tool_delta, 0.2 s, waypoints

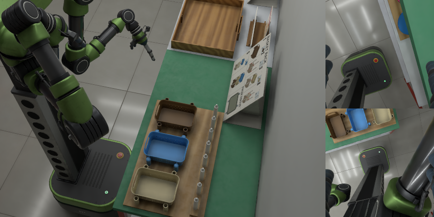R -305 881 821, 19 98 -6, -44 3 -90, 126, tips 0 -75 146, 12 74 147, -12 74 147. L -127 1499 1447, 9 99 6, 75 -3 -66, 126, tips 0 75 145, 12 -74 147, -12 -74 147. Base. Camera 2483, -1 81 58, 100 1 0

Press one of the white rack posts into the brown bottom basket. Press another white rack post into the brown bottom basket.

R500500500500500500500 L500500500500500500500 B500501500
